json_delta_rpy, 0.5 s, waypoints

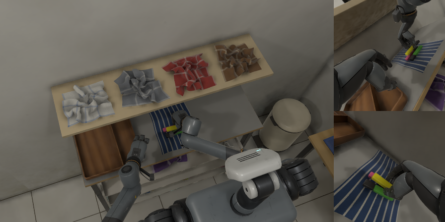R 568 -37 49, -1 0 -100, 100 -2 -1, 19, tips 17 29 123, 25 64 125, 6 64 124, -14 63 121. L 492 159 91, 36 -21 -91, -79 45 -41, 44, tips 16 -17 123, 26 -77 125, 6 -78 125, -15 -77 121. Base. Camera -73 291 1501, 44 -19 -88, -34 -94 3

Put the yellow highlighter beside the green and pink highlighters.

{"right": {"position": {"x": 0.5, "y": 11.7, "z": -15.2}, "rotation": {"roll": 0.0, "pitch": 0.0, "yaw": -0.2}, "grip": 0.04, "thumb": {"thumb_x": 0.3, "thumb_y": 8.8, "thumb_z": -2.0}, "index": {"index_x": 0.1, "index_y": -4.9, "index_z": -1.2}, "middle": {"middle_x": 0.0, "middle_y": -1.2, "middle_z": -0.1}, "ring": {"ring_x": 0.0, "ring_y": -1.5, "ring_z": -0.4}}, "left": {"grip": 0.47, "thumb": {"thumb_x": 0.1, "thumb_y": -0.2, "thumb_z": 0.0}, "index": {"index_x": -0.1, "index_y": -0.2, "index_z": 0.0}, "middle": {"middle_x": 0.0, "middle_y": -0.1, "middle_z": 0.0}, "ring": {"ring_x": 0.1, "ring_y": 0.2, "ring_z": 0.0}}}
